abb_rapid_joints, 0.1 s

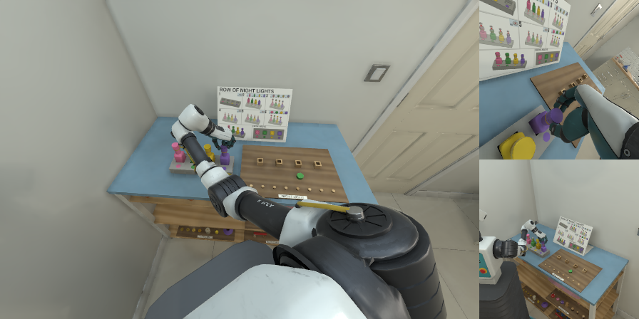R joints 46 -8 59 -44 -110 93, 558 -261 151, 0 0 -100, -18 -98 0, 29, tips 15 25 124, 24 69 125, 6 69 125, -11 43 56, -22 42 51. Torso joints 440. Base. Head -32 49. Camera 61 -43 680, 56 -34 -76, -52 -85 0
MoveAbsJ [45.7,-8.5,58.6,-44.4,-110.3,93.2], vmax, fine, tool0;
g_MoveTo 29.4;
Set_thumb [14.8,24.7,124.3];
Set_index [24.0,69.5,125.5];
Set_middle [5.9,68.8,125.0];
Set_ring [-10.6,43.3,55.8];
Set_little [-21.9,41.6,51.3];
Set_torso [439.8];
Set_base [0.0,0.0,0.0];
Set_head [-31.5,48.9];

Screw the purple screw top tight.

MoveAbsJ [45.1,-8.5,59.5,-44.7,-109.7,91.6], vmax, fine, tool0;
g_MoveTo 37.1;
Set_thumb [15.8,21.1,124.3];
Set_index [23.9,73.0,125.4];
Set_middle [5.9,72.3,124.9];
Set_ring [-10.8,43.7,55.5];
Set_little [-21.2,40.7,52.2];
